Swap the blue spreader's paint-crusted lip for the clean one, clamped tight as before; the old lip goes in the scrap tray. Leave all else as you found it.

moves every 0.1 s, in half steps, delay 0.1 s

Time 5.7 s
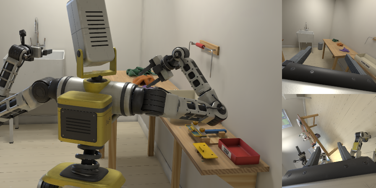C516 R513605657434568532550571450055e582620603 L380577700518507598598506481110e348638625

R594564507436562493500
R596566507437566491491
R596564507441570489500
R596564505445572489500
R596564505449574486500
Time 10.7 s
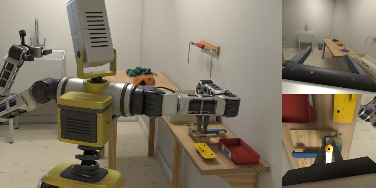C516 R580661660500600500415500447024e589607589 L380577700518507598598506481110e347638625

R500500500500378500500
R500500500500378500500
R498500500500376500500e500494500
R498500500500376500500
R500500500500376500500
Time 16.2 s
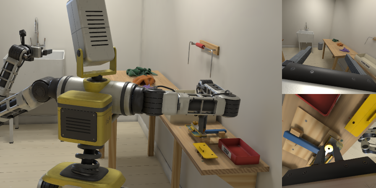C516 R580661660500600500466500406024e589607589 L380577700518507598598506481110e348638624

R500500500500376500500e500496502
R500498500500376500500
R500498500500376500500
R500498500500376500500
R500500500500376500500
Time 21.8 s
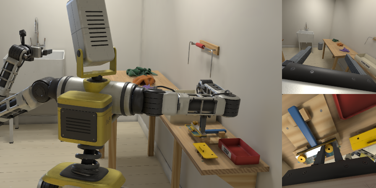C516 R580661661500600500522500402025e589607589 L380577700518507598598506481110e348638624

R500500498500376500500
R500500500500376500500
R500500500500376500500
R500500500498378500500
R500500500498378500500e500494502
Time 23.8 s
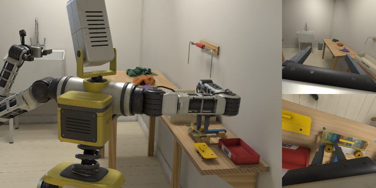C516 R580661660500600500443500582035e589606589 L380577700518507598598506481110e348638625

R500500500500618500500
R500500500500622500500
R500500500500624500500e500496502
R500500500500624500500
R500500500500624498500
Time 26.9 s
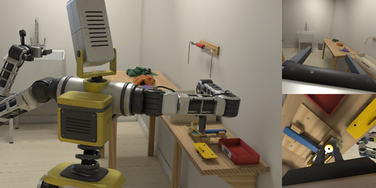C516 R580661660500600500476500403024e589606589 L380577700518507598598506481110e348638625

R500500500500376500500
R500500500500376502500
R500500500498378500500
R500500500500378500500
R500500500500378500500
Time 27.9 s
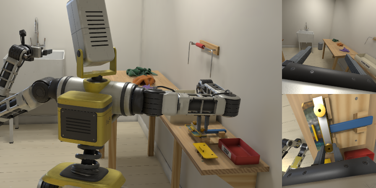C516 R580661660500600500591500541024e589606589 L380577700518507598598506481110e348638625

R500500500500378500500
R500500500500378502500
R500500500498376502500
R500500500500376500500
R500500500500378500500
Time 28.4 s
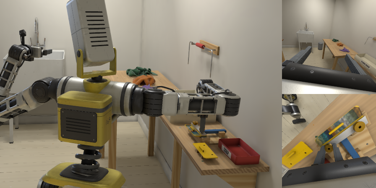C516 R580661660500600500503500600024e589606589 L380577700518507598598506481110e348638625

R500500500498378500500e500494502
R500500500498378500500
R500500500500378500500
R500500500500378500500
R500500500500386500500
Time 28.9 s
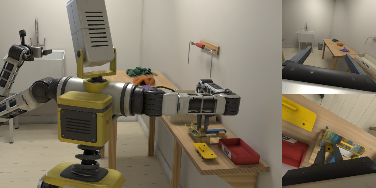C516 R580661660500600500412500547024e589606589 L380577700518507598598506481110e348638625

R500496500498426500500
R500490500
R500488500500496500500
R500488500
R500492500
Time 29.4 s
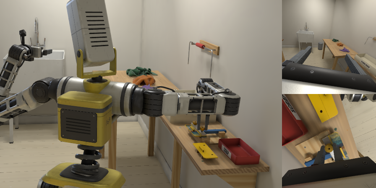C516 R580659660500600499400500505024e589605589 L380577700518507598598506481110e348638625

hold
hold
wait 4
R508500500500514500500
R520502501500532500500
R536502502500562500500
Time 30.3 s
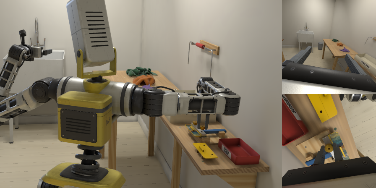C516 R581658660500600499401500512024e589605589 L380577700518507598598506481110e348638625

R550504504500586500500e500496500
R556508503500602498500e500496500
R552516503502610498500e500498502
R536530502502612498500
R522542501500608500500
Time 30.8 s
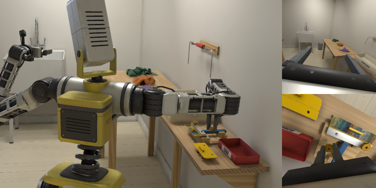C516 R594661661500600500444500583024e589605589 L380577700518507598598506481110e348638625

R510548500500586500500
R502544500500560500500
R500530500500530500500
R500518500500510500510
hold
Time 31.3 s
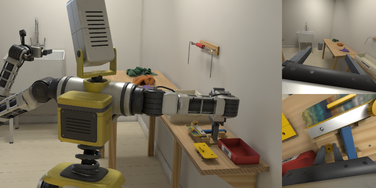C516 R596671661500600500498500600029e588609590 L380577700518507598598506481110e348638625

hold
hold
R500494500502516500500
R500490500502536500500
R500480500500566500500
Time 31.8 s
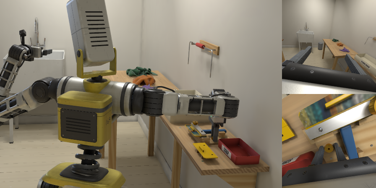C516 R596671661500600500506500600034e589608589 L380577700518507598598506481110e348638625

R500472500500592500500
R500466500500608500500
R500466500500614500500
R498468504500616500500
R494470506500618500500
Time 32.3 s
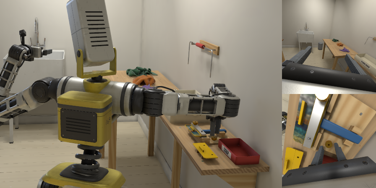C516 R596664661500600500581500558034e589607589 L380577700518507598598506481110e348638625

R489474513500618500500e499486512
R483482519500616500500
R477486527500616500500
R473490531500618500500
R474492533500618500500
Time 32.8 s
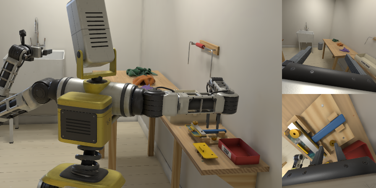C516 R591658666500600500590500457034e587605595 L380577700518507598598506481110e347638625

R472492533500618500500
R471492531500618500500
R471490531500618500500
R471490531500618500500
R474490533500618500500
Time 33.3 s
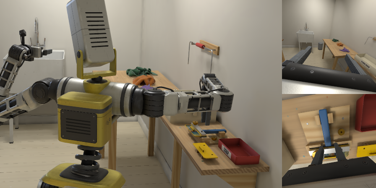C516 R584656675500600500505500400034e584605604 L380577700518507598598506481110e347638625

R474492533500616500500
R473492531500614500500
R475492529500606500500
R479492525500592500500
R485496517500564500500
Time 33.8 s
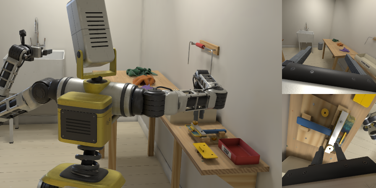C516 R578653683500600500418500442034e580605612 L380577700518507598598506481110e347638625

R490498510500540500500e494492506
R496500504500520500500
R498500502
hold
hold
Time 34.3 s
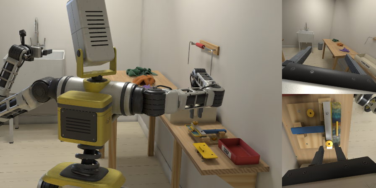C516 R576653685500600500406500466034e579604613 L380577700518507598598506481110e348638624

hold
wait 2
R500516498
R500532498
R500536498
R500530500
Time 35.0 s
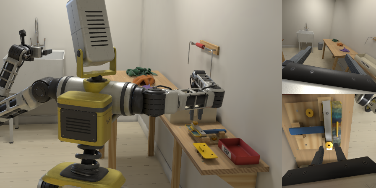C516 R576657685500600500406500466034e579606613 L380577700518507598598506481110e348638624

R500522500
R500514500
hold
R500502500
R500500500500500500465
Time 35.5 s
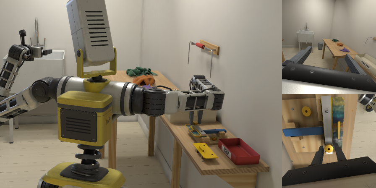C516 R576661685500600500406500465034e579608613 L380577700518507598598506481110e348638624

hold
hold
hold
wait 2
R500500500500450500500
R500500500500400500500
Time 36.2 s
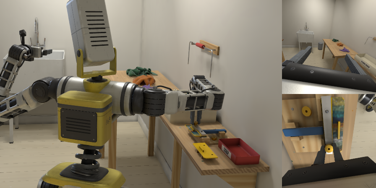C516 R576661685500600500411500454024e579608613 L380577700518507598598506481110e348638624

R500500500500378500500
R498500500500376500500
R498500500500376500500
R498500500500376500500
R498500500500376500500
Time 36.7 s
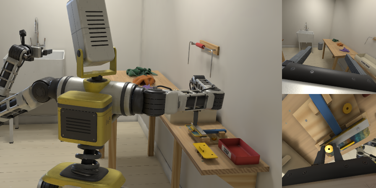C516 R576661685500600500503500400024e579607613 L380577700518507598598506481110e348638624

R498500500500376500500
R498500500500376500500
R498500498500376500500
R500500498500376500500
R500500498500376502500
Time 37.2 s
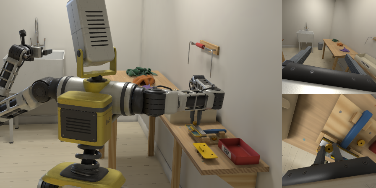C516 R576661685501600500592499460024e579607613 L380577700518507598598506481110e348638624

R500500500500378500500
R500500500500378500500
R500500500500376500500
R500500500500376500500
R500500500500376500500
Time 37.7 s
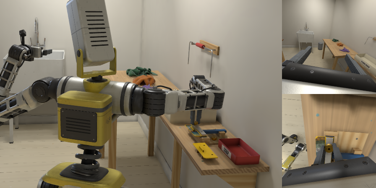C516 R576661685500600500576500565024e579607613 L380577700518507598598506481110e348638624

R500500500500376500500e500492502
R500500500500376500500
R500500500500376498500
R500500500500376498500
R500500500500386500511
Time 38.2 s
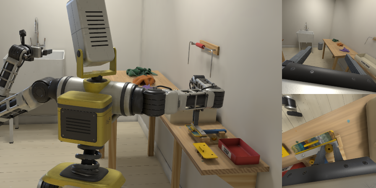C516 R576661685500600500474500597024e579606613 L380577700518507598598506481110e348638625

R500500500500428500500
R500500500500472500500
hold
R500500500500508500500
R500500500500550500500
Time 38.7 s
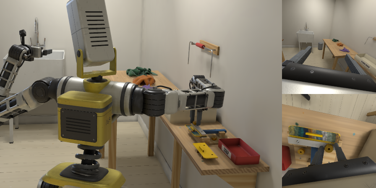C516 R576661685500600500446500584035e579606613 L380577700518507598598506481110e348638625

R500500500500596500500
R500500500500618500500
R500500500500622500500
R500500500500624500500
R500500500500624500500
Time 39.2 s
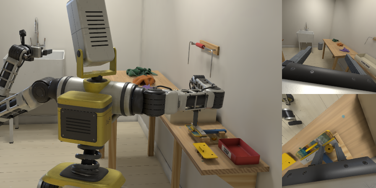C516 R576661685500600500542500591035e579607613 L380577700518507598598506481110e348638625

R500500500500624500500e500498500
R500500500500624500500
R500500502502622500500
R500500500502622500500
R500500500500624500500
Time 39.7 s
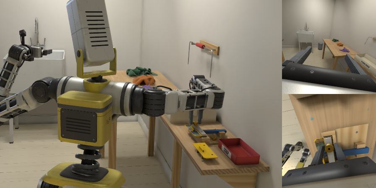C516 R576661685500600501600500502035e579607613 L380577700518507598598506481110e348638625

R500500500500624500500
R500500500500624500500
R500500500500624500500e500496500
R500500500500622500500
R500498500500622500500
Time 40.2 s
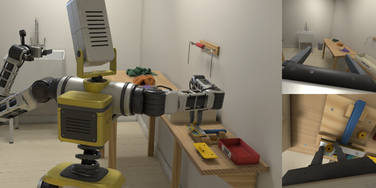C516 R576661685500600500545500411035e579607613 L380577700518507598598506481110e348638625

R500500500500624500500
R500500500500624500500
R500500500500624500500
R500500500500624500500
R500502500500622500500
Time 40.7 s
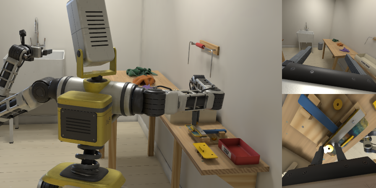C516 R576661685500600500438500421035e579608613 L380577700518507598598506481110e348638625

R500500500500614500465
R500500500500574500500
hold
hold
R500500500500492500500
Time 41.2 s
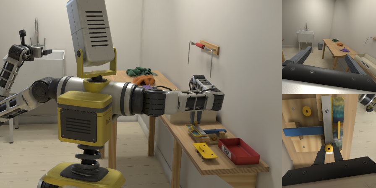C516 R576661685500600500406500465024e579608613 L380577700518507598598506481110e348638625

R500500500500450500500
R500500500500404500500
R500500500500382500500
R500500500500378500500e502490498
R500500500500376500500
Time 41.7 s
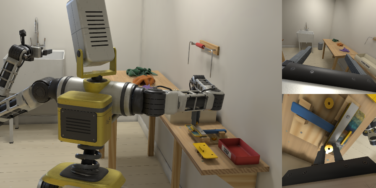C516 R576661685500600500459500409024e579608613 L380577700518507598598506481110e348638625

R500500500500376500500
R500500500500378500500
R500500500500378500500
R500500500500376500500
R500500500500376500500
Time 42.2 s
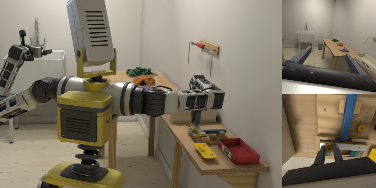C516 R576661685500600500565500424024e579607612 L380577700518507598598506481110e348638625

R500500500500376500500
R500500500500376500500
R500500500500376500500
R500500500500376500500
R500500500500376498500
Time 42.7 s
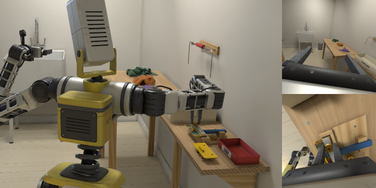C516 R576661685500600500597500526024e579607613 L380577700518507598598506481110e348638625

R500500500500376498500
R500500500500376500500
R500500500500378500500
R500500500500378500500
R500500500500376500500
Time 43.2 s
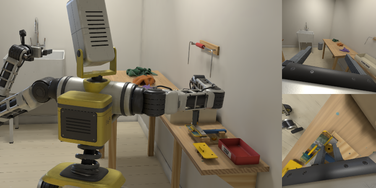C516 R576661685500600500519500598024e579607613 L380577700518507598598506481110e348638625

R500500500500376500500
R500500500500384500511e500492502
R500500500500426500500
R500500500500472500500
R500498500
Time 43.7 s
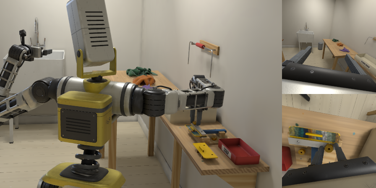C516 R576661685500600500444500583035e579605613 L380577700518507598598506481110e348638625

hold
hold
hold
R500500500500550500500
R500500500500600500500
R500502500500622500500
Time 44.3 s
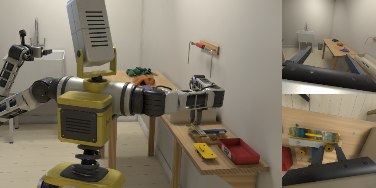C516 R576661685500600500466500594035e579606613 L380577700518507598598506481110e348638625

R500502500500622500500
R500500500500622500500
R500500500500624500500
R500500500500624500500
R500500500500624500500
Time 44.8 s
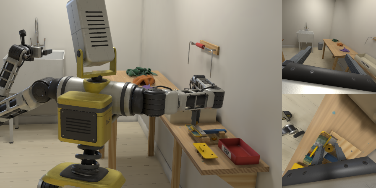C516 R576661685500600500570500572035e579607613 L380577700518507598598506481110e348638625

R500500500500624500500
R500502500500624500500
R500500500500622498500e500496500
R500500500500622500500
R500500500500624500500
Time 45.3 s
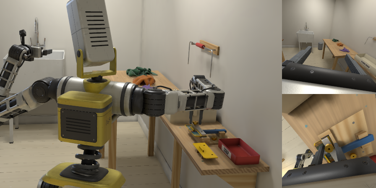C516 R576661685500600500595500469035e579607613 L380577700518507598598506481110e348638625

R500502500500624500500
R500500500500624500500
R498500500500622500500
R500500500500622500500
R500500500500624500500
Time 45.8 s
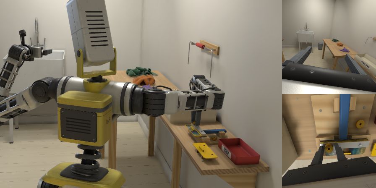C516 R576661685500600500513500401035e579608613 L380577700518507598598506481110e348638625

R500500500500624500500
R500500500500624500500e500498500
R500500500500624500500
R500500500500614500465
R500502500500572500500
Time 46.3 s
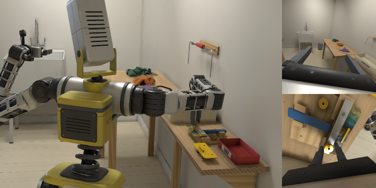C516 R576661685500600500416500446033e579608613 L380577700518507598598506481110e348638625

R500500500500528500500
hold
R500500500500492500500
R500500500500450500500
R500500500500404500500
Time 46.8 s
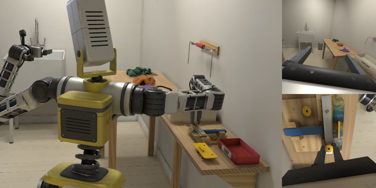C516 R576661685500600500409500460024e579608613 L380577700518507598598506481110e348638625

R500500500500382500500
R500500500500378500500
R500500500500376500500
R500502500500376500500
R500502500500376500500
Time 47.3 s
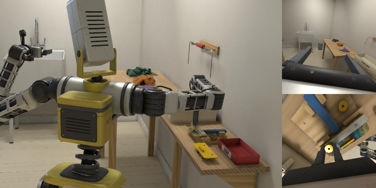C516 R576661685500600500492500400024e579608613 L380577700518507598598506481110e348638625

R500502500500376500500
R500502500500376500500
R500502500500378500500
R500502500500378500500e500492502
R500502500500376500500
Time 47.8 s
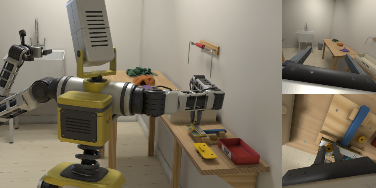C516 R576661685500600500586500449024e579607613 L380577700518507598598506481110e348638625

R500502500500376500500
R500502500500376498500
R500502500500376498500
R500502500500376500500
R500502500500376500500
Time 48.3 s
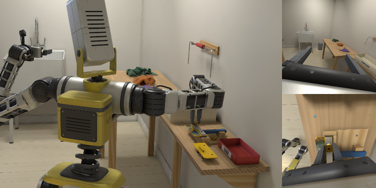C516 R576661685500600500583500556024e579606613 L380577700518507598598506481110e348638624

R500502500500376500500
R500502500500376500500
R500502500500376500500
R500502500500378500500
R500502500500386500511
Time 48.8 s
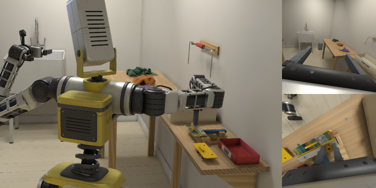C516 R576661685500600500485500599024e579606613 L380577700518507598598506481110e348638624

R500502500500426500500
hold
R500500500502496500500
R500500500502508500500
R500500500500550500500
